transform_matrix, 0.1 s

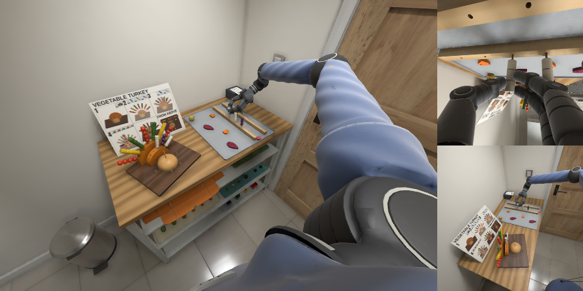R 897 -602 93, 15 80 -58, -99 17 -2, 11, tips 0 -17 176, 15 15 178, -15 17 178. Base. Camera 128 -52 666, 62 -37 -70, -51 -86 0
matrix: -0.086 -0.985 0.148 0.897 -0.575 0.170 0.801 -0.602 -0.814 -0.016 -0.581 0.093; gripper: 0.011; thumb: 0.000 -0.017 0.176; index: 0.015 0.015 0.178; middle: -0.015 0.017 0.178
base: 0.000 0.000 0.000

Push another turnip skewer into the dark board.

gripper: 0.000; thumb: 0.000 -0.003 0.170; index: 0.015 0.006 0.174; middle: -0.015 0.006 0.174
